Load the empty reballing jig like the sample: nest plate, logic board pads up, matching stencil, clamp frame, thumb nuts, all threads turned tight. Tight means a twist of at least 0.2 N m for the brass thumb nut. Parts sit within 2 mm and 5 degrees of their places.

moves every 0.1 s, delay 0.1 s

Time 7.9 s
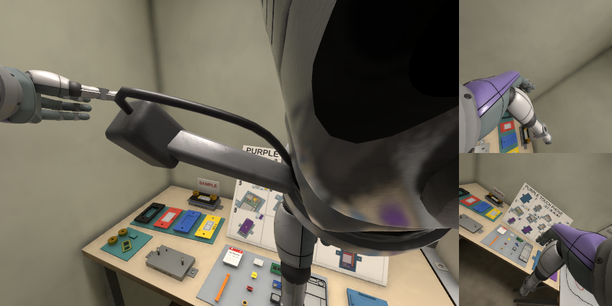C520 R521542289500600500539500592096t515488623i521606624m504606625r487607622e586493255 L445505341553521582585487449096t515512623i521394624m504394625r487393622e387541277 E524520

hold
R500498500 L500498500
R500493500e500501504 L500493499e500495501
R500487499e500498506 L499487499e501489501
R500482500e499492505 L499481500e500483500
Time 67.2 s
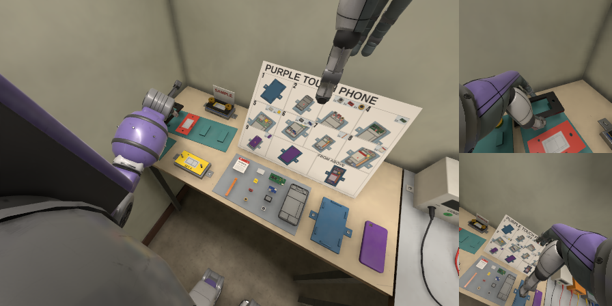C556 R537535310500600500549500587096t515488623i521606624m504606625r487607622e595496263 L446633388527588539582500443032t515486624i515422625m507455563r490457556e435598281 E530556

L516498466500532500500t501482497i502517497e455488470
L518500464500534500500i502518497e452481473
L518500464500535500500e451473480
L519500463500536500500e451465489
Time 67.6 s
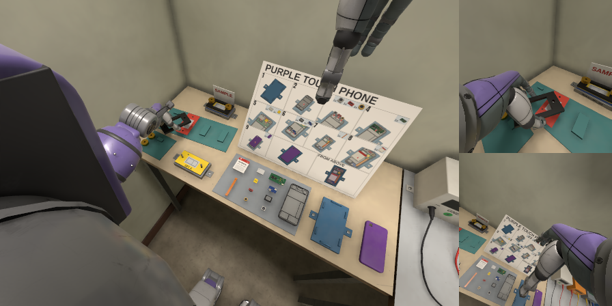C556 R537535310500600500549500587096t515488623i521606624m504606625r487607622e595496263 L453632374540589525551501414032t514485624i515422625m507455563r490457556e421593271 E530556

L519500463500536499500e453458499
L519500464499535499500e456451510
L520500464499535499500e461444524
L520501465500534499500
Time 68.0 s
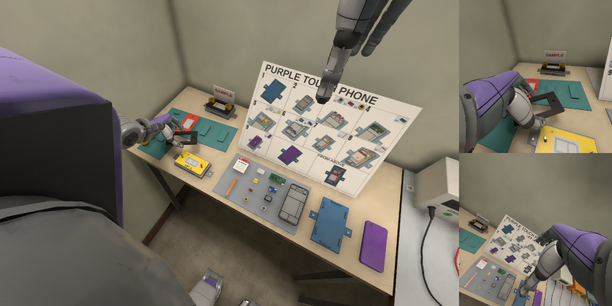C556 R537535310500600500549500587096t515488623i521606624m504606625r487607622e595496263 L464632355547588497493501400032t514485624i515422625m507455563r490457556e397570273 E530556

L519505468500531499500
L514507474500526500500
L507507483500518501500e502466536
L503505491500511500500e503490514
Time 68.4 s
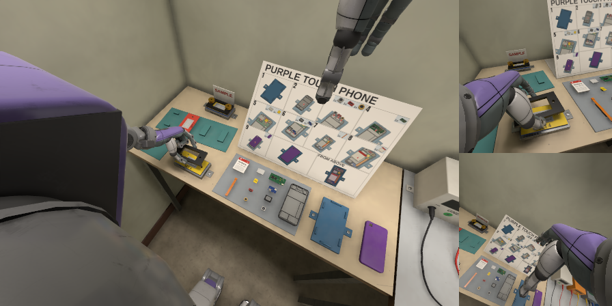C556 R537535310500600500549500587096t515488623i521606624m504606625r487607622e595496263 L470635342542589480456501410032t514485624i515422625m507455563r490457556e393550290 E530556

L503502495e501500502
L501500498e500501500
Le500501499
hold
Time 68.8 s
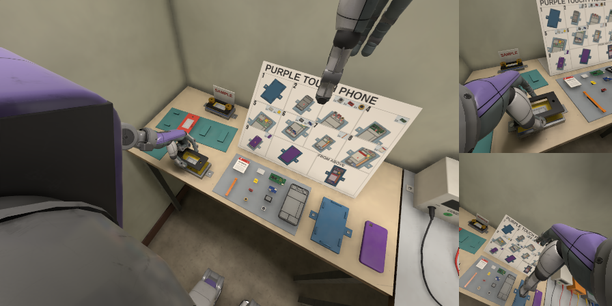C556 R537535310500600500549500587096t515488623i521606624m504606625r487607622e595496263 L470636341542588478452501412032t514485624i515422625m507455563r490457556e394550291 E530556

hold
hold
L500500500499500501500
L500501499
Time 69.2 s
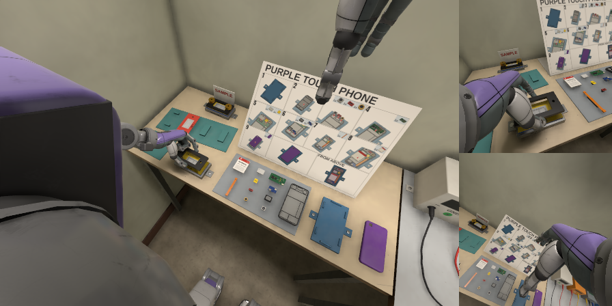C556 R537535310500600500549500587096t515488623i521606624m504606625r487607622e595496263 L470636341542588478452501412032t514485624i515422625m507455563r490457556e394550291 E530556

L500502499499500501500
L500503500
L500503500t502482497i501517497
L500503500
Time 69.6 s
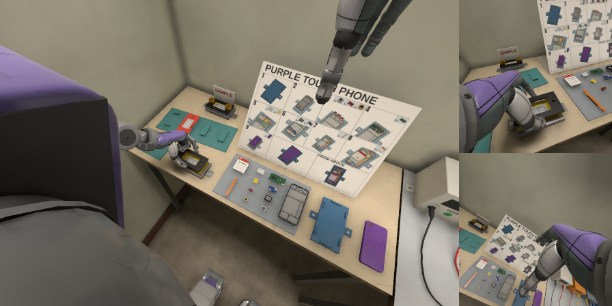C556 R537535310500600500549500587096t515488623i521606624m504606625r487607622e595496263 L470637341540588477452499412032t514485624i515422625m507455563r490457556e394551291 E530556

L500502500
hold
hold
L500504500501500500500
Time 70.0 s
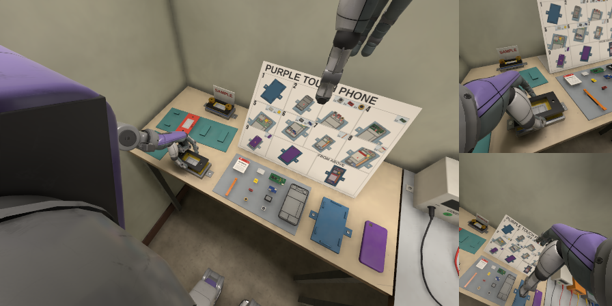C556 R537535310500600500549500587096t515488623i521606624m504606625r487607622e595496263 L470638341541588477452499412032t515485624i515422625m507455563r490457556e394552291 E530556

L500508500
L500508500
L500506500t502483498
hold
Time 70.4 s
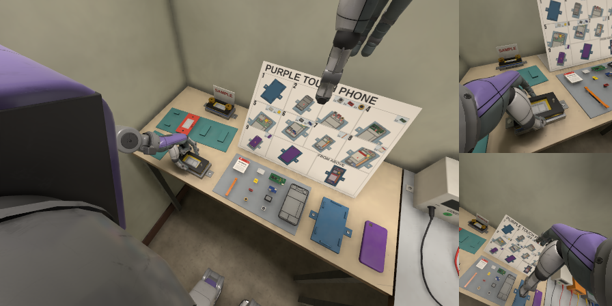C556 R537535310500600500549500587096t515488623i521606624m504606625r487607622e595496263 L471641341541589478452500412032t515485624i515422625m507455563r490457556e395556289 E530556

hold
hold
Lt501492499i501508499
Lt499500500i500501500
Lt500501500i500499500
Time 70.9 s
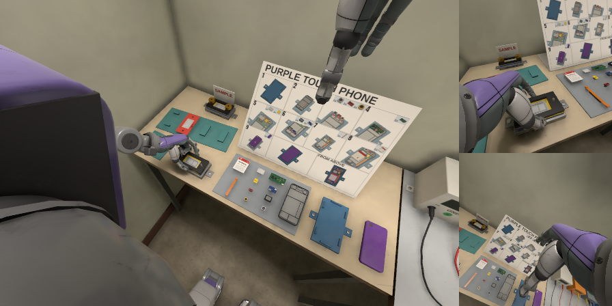C556 R537535310500600500549500587096t515488623i521606624m504606625r487607622e595496263 L471641341541589478452500412033t515486625i515422625m507455563r490457556e395556289 E530556

Lt500501500i500499500
Lt501502500i500498500
Lt500503500i500498500
Lt500505500i500494500m500501504r500501504
Lm500501506r500502506
